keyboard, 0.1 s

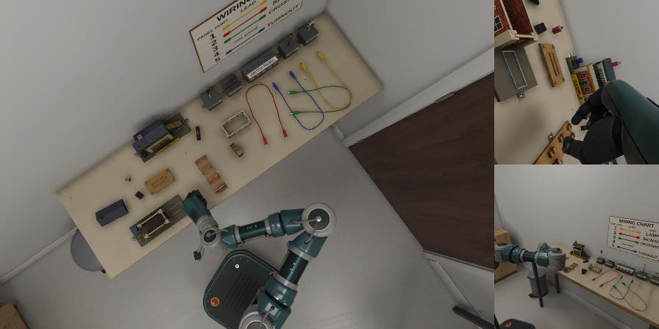R -175 1179 1, 12 87 47, -87 -14 47, 9, tips 15 30 124, 15 63 125, 6 43 74, -10 40 66, -21 39 59. Base. Camera 1277, 0 99 10, 100 0 0

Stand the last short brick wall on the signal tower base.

> d8 w4 i1 e4 l1
